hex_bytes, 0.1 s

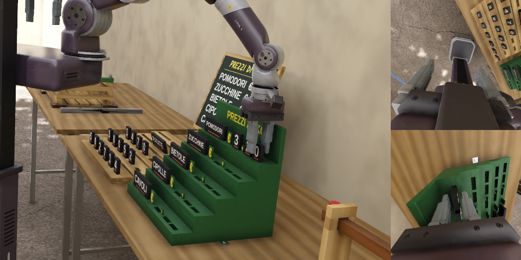R 186 324 1297, 0 100 0, -92 0 -39, 28. L -498 91 1836, 0 100 0, 93 0 -37, 94. Base. Camera 545, 2 22 98, 100 -9 0

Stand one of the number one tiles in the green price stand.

7FD80174F800800800B48800800800800800800000800800800
